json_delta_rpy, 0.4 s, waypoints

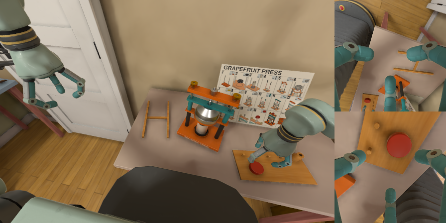R 396 -299 102, 0 0 -100, -100 0 0, 77, tips 0 -47 146, 40 23 146, -40 24 146. L 332 371 340, 1 0 -100, 64 77 0, 50, tips 0 33 133, 28 -16 134, -28 -16 134. Base. Camera 102 16 600, 67 14 -73, 20 -98 0

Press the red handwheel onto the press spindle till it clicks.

{"right": {"position": {"x": -10.6, "y": -19.3, "z": -43.4}, "rotation": {"roll": -0.4, "pitch": -0.2, "yaw": 0.2}, "thumb": {"thumb_x": 0.0, "thumb_y": -0.2, "thumb_z": 0.0}, "index": {"index_x": -0.4, "index_y": -0.2, "index_z": 0.0}, "middle": {"middle_x": -0.5, "middle_y": 0.4, "middle_z": 0.0}}, "left": {"position": {"x": 0.2, "y": 0.0, "z": -0.1}, "thumb": {"thumb_x": 0.0, "thumb_y": 0.1, "thumb_z": 0.0}, "index": {"index_x": 0.3, "index_y": -0.1, "index_z": 0.1}, "middle": {"middle_x": 0.4, "middle_y": -0.2, "middle_z": 0.1}}, "base": {"forward": -0.1, "left": 0.2, "turn_left": 0.0}}
